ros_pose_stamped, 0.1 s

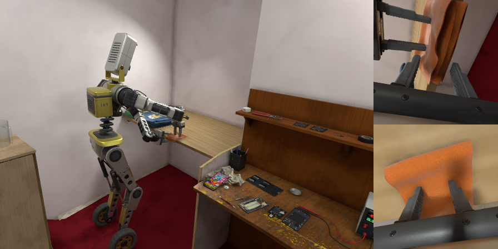R 494 -112 841, 0 0 -100, 11 -99 0, 44. L 419 -88 823, 96 11 -26, -26 -2 -97, 54. Base. Camera -532 -1419 1492, 62 72 -32, 77 -63 6
right_pose: {position: {x: 0.4939, y: -0.1120, z: 0.8408}, orientation: {x: -0.998, y: -0.056, z: 0.001, w: 0.000}}
right_gripper: {position: 0.0444}
left_pose: {position: {x: 0.4191, y: -0.0877, z: 0.8226}, orientation: {x: -0.591, y: 0.530, z: -0.402, w: 0.455}}
left_gripper: {position: 0.0540}
base: {forward: 0.0000, left: 0.0000, turn_left: 0.000}

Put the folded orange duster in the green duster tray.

right_pose: {position: {x: 0.4943, y: -0.1122, z: 0.8398}, orientation: {x: -0.998, y: -0.056, z: 0.000, w: 0.000}}
left_pose: {position: {x: 0.4200, y: -0.0880, z: 0.8236}, orientation: {x: -0.591, y: 0.530, z: -0.402, w: 0.456}}
left_gripper: {position: 0.0510}
base: {forward: 0.0001, left: 0.0000, turn_left: 0.000}
